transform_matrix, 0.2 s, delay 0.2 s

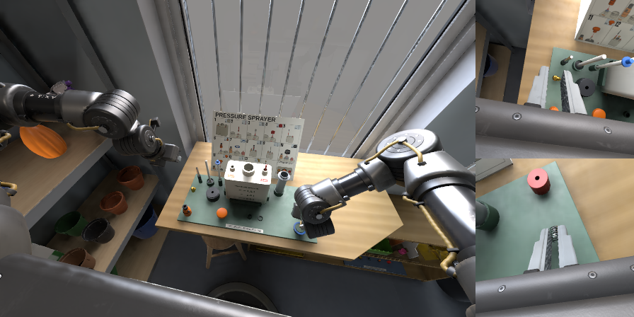R 491 -199 40, 63 -10 -77, -17 -99 -1, 11. L 503 319 236, 52 0 -85, -1 -100 0, 19. Base. Camera 129 15 687, 67 12 -73, 18 -98 0
right matrix: 0.761 -0.169 0.626 0.491 -0.136 -0.986 -0.101 -0.199 0.634 -0.008 -0.773 0.040; gripper: 0.011
left matrix: 0.855 -0.006 0.519 0.503 -0.007 -1.000 -0.001 0.319 0.519 -0.003 -0.855 0.236; gripper: 0.019
base: 0.000 0.000 0.000

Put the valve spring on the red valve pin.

right matrix: 0.739 -0.549 0.390 0.487 -0.536 -0.830 -0.152 -0.204 0.407 -0.097 -0.908 0.054; gripper: 0.000
